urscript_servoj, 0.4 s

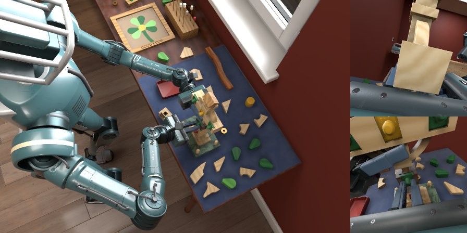R joints 82 36 -120 116 -9 -62 -70, 517 -78 157, 87 28 -41, 31 -95 0, 11. L joints 32 10 -37 74 -52 41 -96, 551 -68 224, 31 -93 19, -95 -31 0, 31. Torso joints 417. Base. Camera 317 -513 1284, 10 39 -91, 99 -14 5
servoj([1.4345, 0.6319, -2.0979, 2.0289, -0.1612, -1.0784, -1.2294]) # right
rq_move(230) # right
servoj([0.5548, 0.1829, -0.6443, 1.2838, -0.9152, 0.7111, -1.6709]) # left
rq_move(183) # left
set_torso([0.417])
set_base([0.000, 0.000, 0.0000])

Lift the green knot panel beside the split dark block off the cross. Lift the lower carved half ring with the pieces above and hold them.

servoj([1.4350, 0.6282, -2.1003, 2.0217, -0.1465, -1.0690, -1.2328]) # right
rq_move(255) # right
servoj([0.5923, 0.2200, -0.6736, 1.3649, -0.9369, 0.6522, -1.5702]) # left
rq_move(203) # left
